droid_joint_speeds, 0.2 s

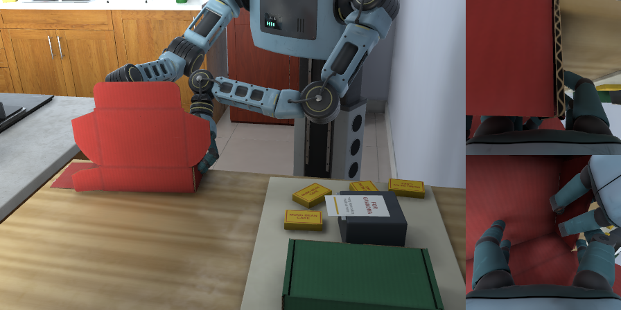R joints 50 1 -31 55 51 -98 -97, 539 -22 61, -18 42 -89, -54 72 45, 112, tips 18 -65 131, 19 64 131, -19 65 131, -19 -65 131. L joints 36 -1 -66 84 -11 -106 5, 495 23 42, 54 41 -73, -60 80 0, 3, tips 18 12 129, 19 -7 130, -19 -7 130, -19 12 131. Torso joints 758. Base. Camera 1214 876 616, -63 -64 -44, -70 72 -3

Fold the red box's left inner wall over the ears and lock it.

[0.00, 0.00, 0.00, 0.00, 0.00, 0.00, 0.00, 0.00, 0.000, 0.000, 0.000, 0.000, 0.000, 0.000, 0.000, 0.000, 0.000, 0.000, 0.000, 0.000, -0.01, 0.00, -0.01, 0.03, -0.01, -0.03, 0.00, 1.00, 0.000, 0.000, 0.000, 0.000, 0.000, 0.000, 0.000, 0.000, 0.000, 0.000, 0.000, 0.000, 0.000, 0.000, 0.000, 0.00]
